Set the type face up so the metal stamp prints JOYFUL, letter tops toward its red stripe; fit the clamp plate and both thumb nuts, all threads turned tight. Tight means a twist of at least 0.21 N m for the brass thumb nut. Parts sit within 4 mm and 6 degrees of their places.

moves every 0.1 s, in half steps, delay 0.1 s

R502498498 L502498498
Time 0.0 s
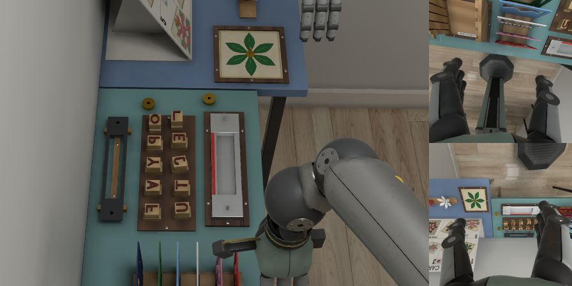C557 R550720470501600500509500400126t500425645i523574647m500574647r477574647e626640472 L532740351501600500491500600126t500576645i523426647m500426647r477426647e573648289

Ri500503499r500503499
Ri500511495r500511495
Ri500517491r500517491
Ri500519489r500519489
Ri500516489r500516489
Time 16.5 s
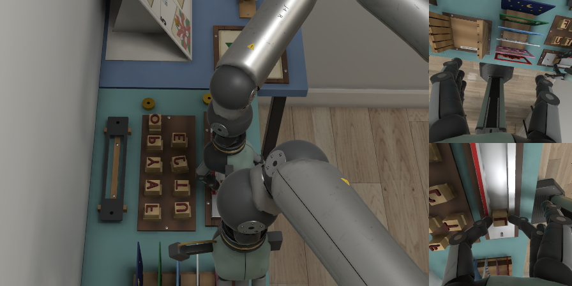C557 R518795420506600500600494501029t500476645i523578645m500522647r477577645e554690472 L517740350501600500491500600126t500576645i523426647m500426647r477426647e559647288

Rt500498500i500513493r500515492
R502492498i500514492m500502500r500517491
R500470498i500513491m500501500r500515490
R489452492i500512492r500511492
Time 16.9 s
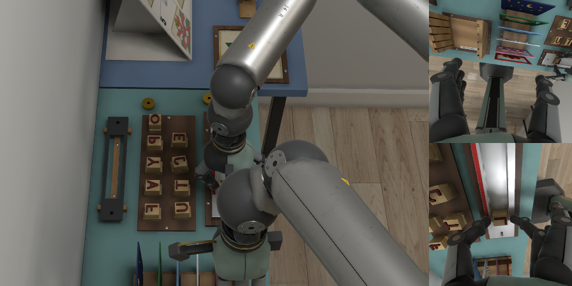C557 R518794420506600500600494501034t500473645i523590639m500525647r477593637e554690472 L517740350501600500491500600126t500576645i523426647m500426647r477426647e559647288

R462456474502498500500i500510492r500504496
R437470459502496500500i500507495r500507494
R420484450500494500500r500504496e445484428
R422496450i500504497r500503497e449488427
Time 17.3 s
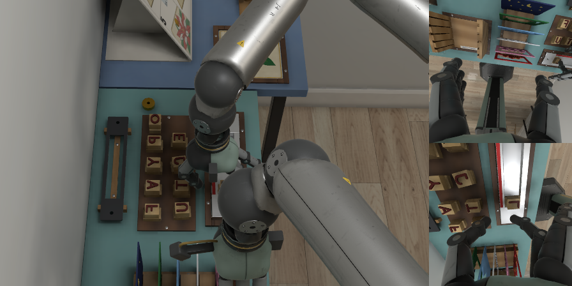C557 R508786414506600500600494503034t500473645i523600632m500525647r477601631e550686467 L518740350501600500491500600126t500576645i523426647m500426647r477426647e559647288

R444510465500498502500i500503497e462502444
R466516477500498502500i500501499r500501499e473514462
R487510491
hold
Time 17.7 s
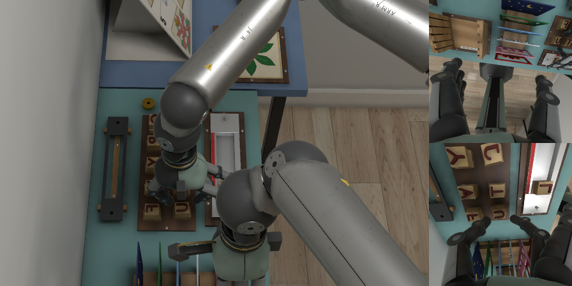C557 R496789407506600500600494505034t500473645i523603629m500525647r477602629e542686455 L517740350501600500491500600126t500576645i523426647m500426647r477426647e559647288

R502498498
hold
hold
R502500498
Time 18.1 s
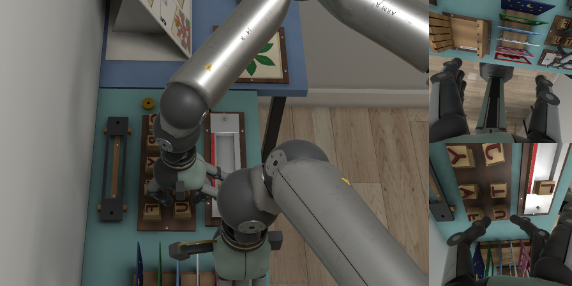C557 R496789407505600500600495505034t500473645i523602629m500525647r477602629e541686454 L517740350501600500491500600126t500576645i523426647m500426647r477426647e559647288

R503510496500498500500
R503522494
R503526496
R502524498
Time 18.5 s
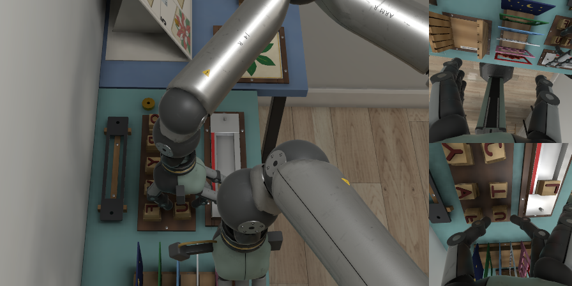C557 R496792407505600500600495506034t500473645i523602629m500525647r477602629e541688454 L517740350501600500491500600126t500576645i523426647m500426647r477426647e559647288

R502516498
R502510498
hold
hold
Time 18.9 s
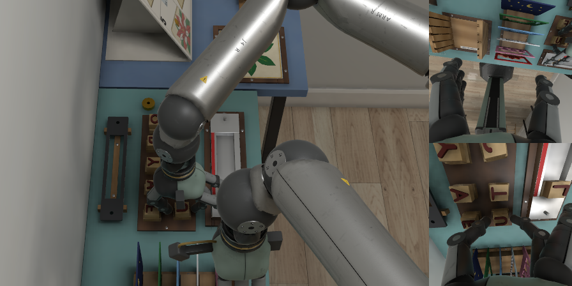C557 R496796407505600500600495506034t500473645i523602629m500525647r477602629e540690453 L517740350501600500491500600126t500576645i523426647m500426647r477426647e559647288

Rt500501500m500498500
Rt500504500m500495500
hold
Rt500504500m500495500
Rt500504500
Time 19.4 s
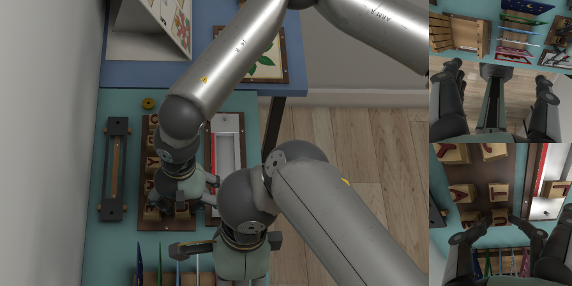C557 R496796407505600500600495506027t500476645i523602629m500521647r477602629e540690453 L517740350501600500491500600126t500576645i523426647m500426647r477426647e559647288

Rt500505499m500492498r500499501
Rt500513495i500496503m500479491r500496503
Rt500520491i500494505m500468484r500494505
R502494498t500518493i500494505m500473487r500494505
R502472498i500494505m500474489r500494505
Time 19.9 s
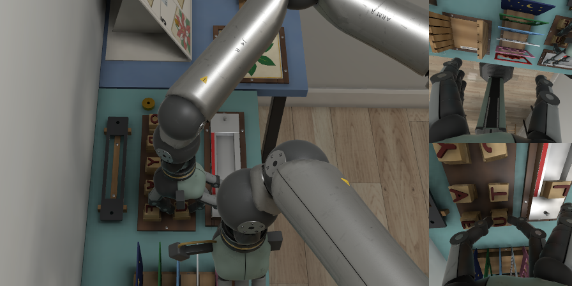C557 R496796407505600500600495506021t500479644i523599632m500518646r477599632e540690453 L517740350501600500491500600126t500576645i523426647m500426647r477426647e559647288

R506450501t500516494i500494505m500475489r500493505
R525442519i500493505m500476489r500493504
R546448537502502500500t500515495i500493504m500476490r500493504
R561468555502504500500i500496503m500477490r500493504
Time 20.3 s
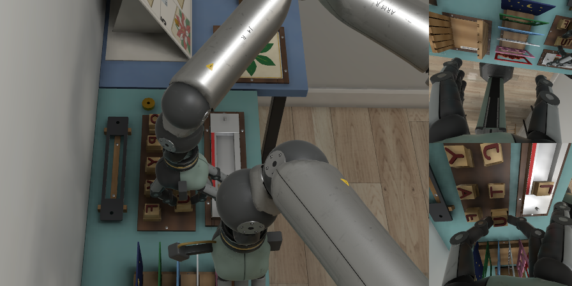C557 R498787408505600500600495506021t500479644i523592638m500518646r477591638e543686457 L517740350501600500491500600126t500576645i523426647m500426647r477426647e559647288

R571488565500506500500i500495503r500494504e556496568
R571506565i500495503m500478491r500494503
R562518557500504498500t500514495i500498501r500494503
R542532535i500499501m500479491r500494503
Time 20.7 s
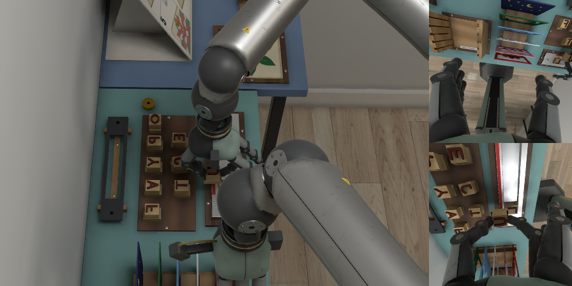C557 R512784422504600500600496503021t500479644i523585642m500518646r477584642e556685472 L518740350501600500491500600126t500576645i523426647m500426647r477426647e559647288

R520538514t500513495i500498501
R507526503i500499500m500480492
Ri500502499
Ri500499500
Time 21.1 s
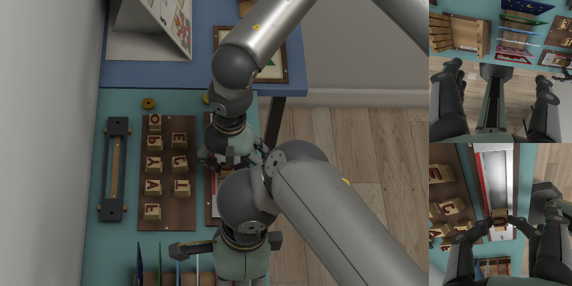C557 R518791427506600500600494502021t500479644i523583643m500518646r477578645e559689476 L517740350501600500491500600126t500576645i523426647m500426647r477426647e559648288

hold
R502498498i500500499
Ri500498501
R503500496500500502500i500496502
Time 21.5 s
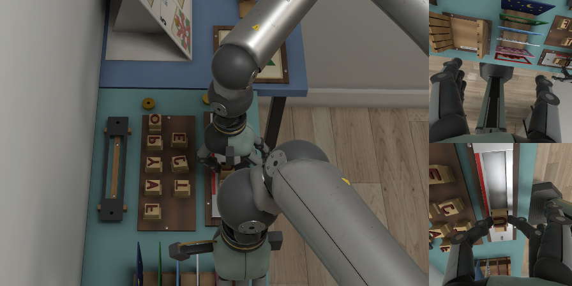C557 R518791427506600500600494502021t500479644i523583643m500518646r477578645e559689476 L517740350501600500491500600126t500576645i523426647m500426647r477426647e559647288

R503502493498502502500
R504506491498502502500
R502508492
R501508496
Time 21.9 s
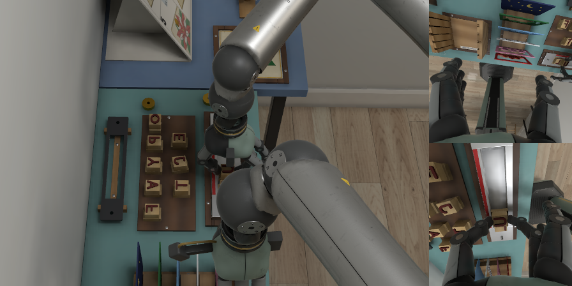C557 R518792426505600499600495501021t500479644i523579645m500518646r477578645e560690477 L517740350501600500491500600126t500576645i523426647m500426647r477426647e559647288

R502508498
R502510498
R503510496
R503506496
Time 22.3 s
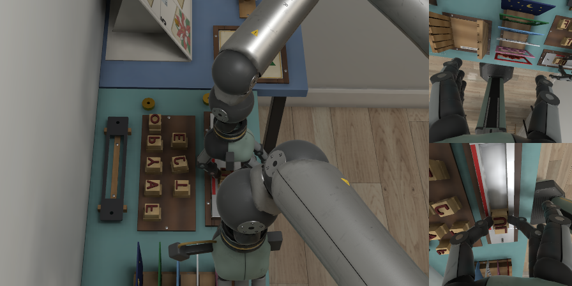C557 R518795426505600499600495501021t500479644i523579645m500518646r477578645e559691476 L517740350501600500491500600126t500576645i523426647m500426647r477426647e559647288

R502502498
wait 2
Rt500508498m500488496
Rt500501500m500498500
Rt500499500m500501500
hold
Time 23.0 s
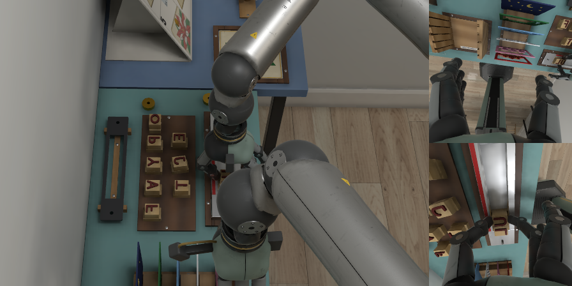C557 R518796426505600499600495501024t500478645i523579645m500519647r477578645e559691476 L517740350501600500491500600126t500576645i523426647m500426647r477426647e559647288

Rt500499500
Rm500501500
Rt500496500m500504500
hold
Rt500496500
Rm500501500
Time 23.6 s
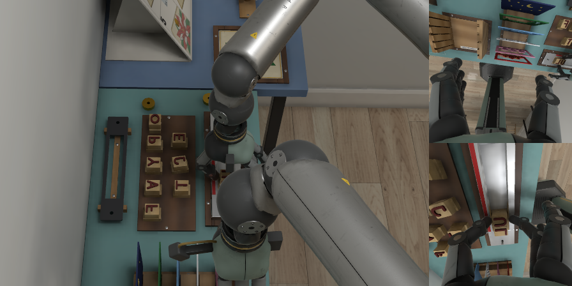C557 R518796426505600499600495501031t500475645i523579645m500523646r477578645e559692476 L517740350501600500491500600126t500576645i523426647m500426647r477426647e559647288

R500488498t500497500
R497462495t500498499
R482446486t500500499i500510495m500501500r500510495
R451456468t500501500i500514492r500516491e463468458
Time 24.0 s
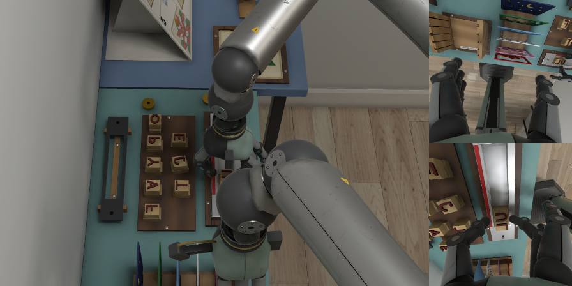C557 R517791425504600499600496501034t500472644i523579645m500524646r477578645e559690476 L517740350501600500491500600126t500576645i523426647m500426647r477426647e559647288

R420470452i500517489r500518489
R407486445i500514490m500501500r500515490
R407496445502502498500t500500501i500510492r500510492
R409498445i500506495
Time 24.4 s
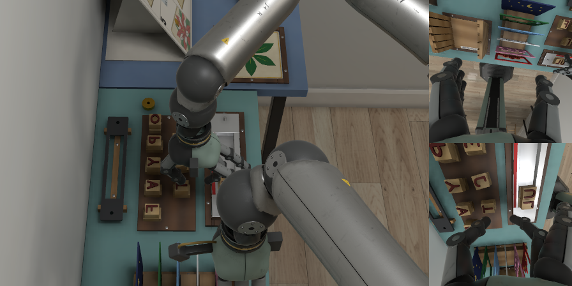C557 R499786415505600499600495501034t500473644i523598633m500525646r477599633e549685464 L517740350501600500491500600126t500576645i523426647m500426647r477426647e559648288

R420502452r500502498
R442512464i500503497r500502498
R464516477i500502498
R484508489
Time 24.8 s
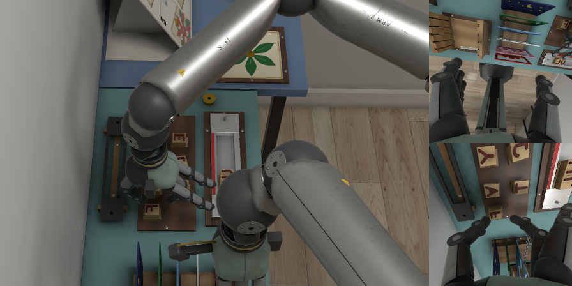C557 R484788406506600500600494500035t500473645i523601630m500525647r477598633e537687447 L517740350501600500491500600126t500576645i523426647m500426647r477426647e559648288

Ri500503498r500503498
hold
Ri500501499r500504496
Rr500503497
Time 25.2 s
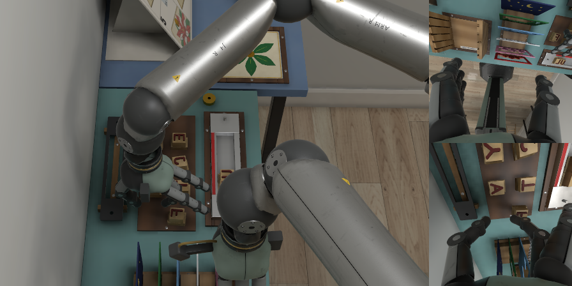C557 R482789406505600500600495500035t500473645i523602629m500525647r477600632e536688444 L517740350501600500491500600126t500576645i523426647m500426647r477426647e559648288

R504498499
R523500496500504500500
R546500493500508500500
R555498490500510502500e513496527
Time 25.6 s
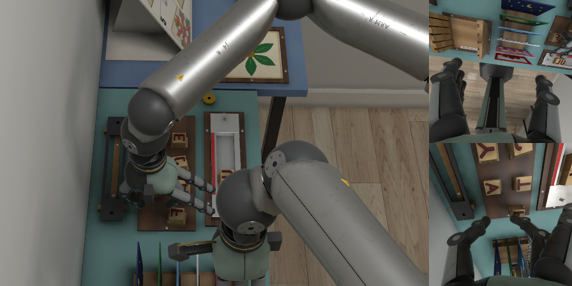C557 R485789405505600500600495498035t500473645i523602629m500525647r477602629e536688446 L517740350501600500491500600126t500576645i523426647m500426647r477426647e559648288

R553496492500510500500
R538498495
R515500497500502500500
hold
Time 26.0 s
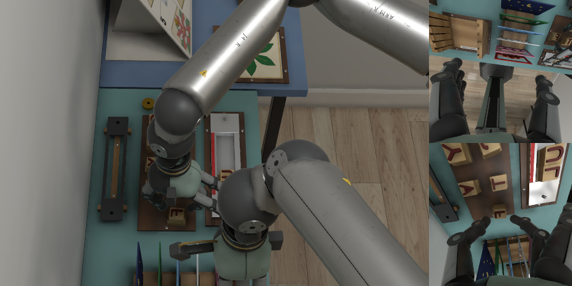C557 R494789404505600499600495492035t500473645i523602629m500525647r477602629e540687452 L518740350501600500491500600126t500576645i523426647m500426647r477426647e559648288

hold
R503510496500498500500
R505522497
R504526499500498498500
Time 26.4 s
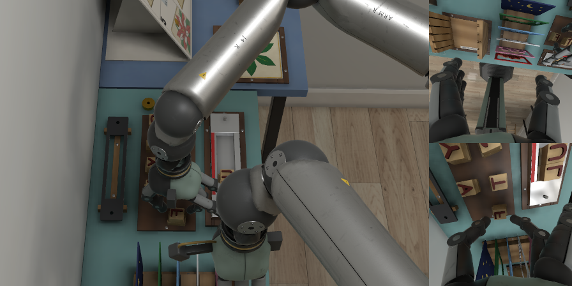C557 R494791404505600499600495493035t500473645i523602629m500525647r477602629e539688452 L517740350501600500491500600126t500576645i523426647m500426647r477426647e559648288

R502522498
R502518498
R502510498t500502500m500498500
Rt500505500m500495500
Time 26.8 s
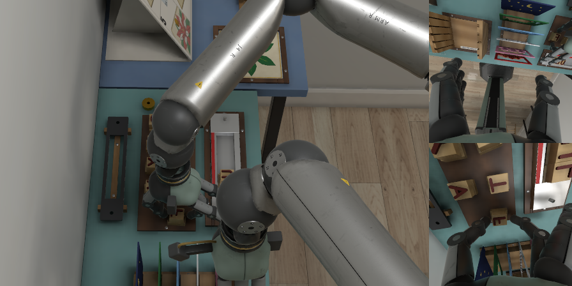C557 R495796404506600500600494494035t500473645i523602629m500525647r477602629e538691451 L517740350501600500491500600126t500576645i523426647m500426647r477426647e559648288

Rt500505500
Rt500505500m500495500
Rt500504499m500495499
Rt500511496i500497503m500484494r500496504
R502494498t500518493i500494505m500474488r500494505
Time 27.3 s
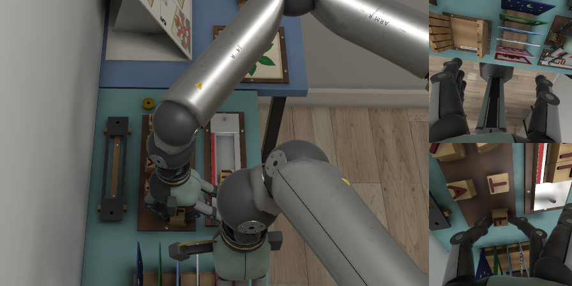C557 R495796404506600500600494494025t500478645i523602629m500520647r477602629e538691451 L517740350501600500491500600126t500576645i523426647m500426647r477426647e559648288

R502468498t500518493i500494505m500474488r500494505
R507442503i500494505m500475489r500494505
R529438530500498500500t500516494i500494505m500476490r500494505
R553452561500496500500i500493505m500477490r500493505
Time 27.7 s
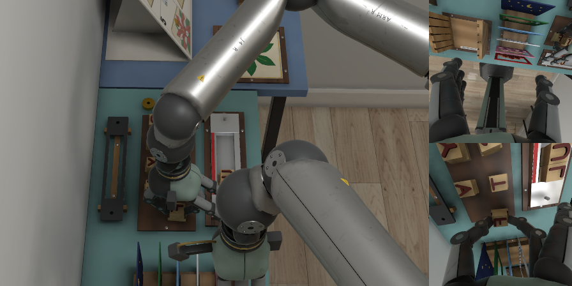C557 R495790404506600499600494494021t500479644i523596634m500518646r477596635e540688452 L517740350501600500491500600126t500576645i523426647m500426647r477426647e559647288

R568474581500494500500m500478491
R573492588500492500500t500515494e566496580
R571506585500492500500i500496502r500496502
R566514578502494498500t500515495i500496503r500495503
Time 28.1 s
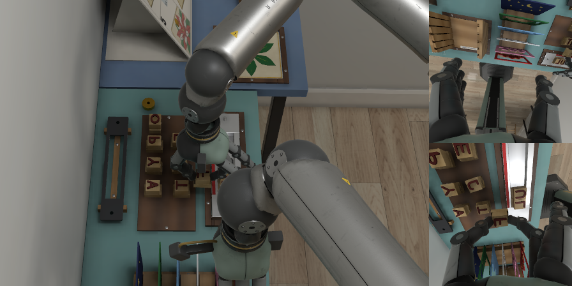C557 R508783420505600499600495498021t500479644i523589640m500518646r477589640e553685469 L518740350501600500491500600126t500576645i523426647m500426647r477426647e559647288

R545530552502496498500t500514495i500495503r500495503
R522540525r500495503
R509528508i500500499m500479492
Ri500500499r500498501
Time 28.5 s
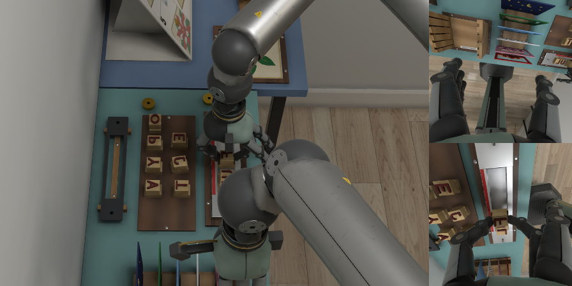C557 R518790433505600500600495501021t500479644i523584643m500518646r477584643e563690479 L518740350501600500491500600126t500576645i523426647m500426647r477426647e559648288

R502498498i500498501
Ri500495503
hold
hold
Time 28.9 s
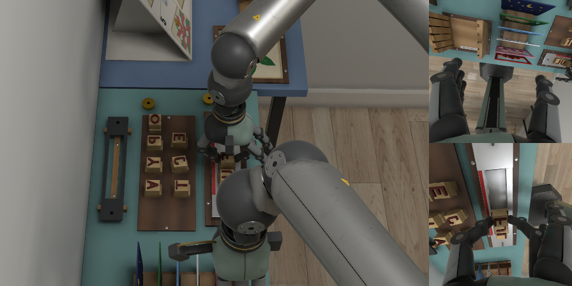C557 R518791433506600500600494501021t500479644i523582643m500518646r477582644e563690479 L517740350501600500491500600126t500576645i523426647m500426647r477426647e559648288

R501500496t500513495i500499500m500480492r500499500
R502504492498500500500
R503506493r500499500
R503508494498498500500i500498500r500498501
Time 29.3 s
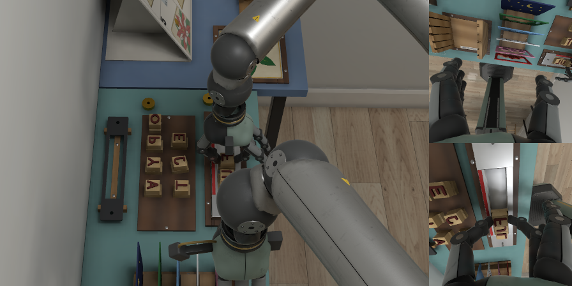C557 R518792432506600500600494501021t500479644i523579645m500518646r477581644e563690479 L517740350501600500491500600126t500576645i523426647m500426647r477426647e559648288

R503508496
R502508498
R502510498
R503510496
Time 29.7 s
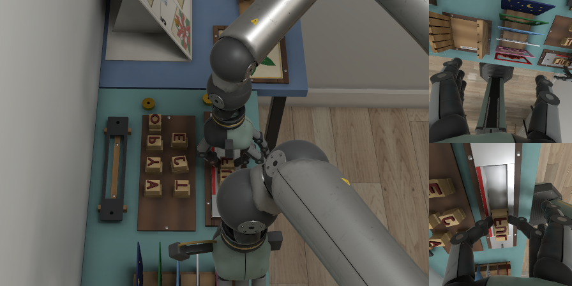C557 R518794432506600499600494502021t500479644i523577645m500518646r477579645e562691479 L517740350501600500491500600126t500576645i523426647m500426647r477426647e559648288

R503506496
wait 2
Rm500481493r500499500
Rt500506498m500491497
Rt500499500m500499500r500501500
Rm500501500r500501500
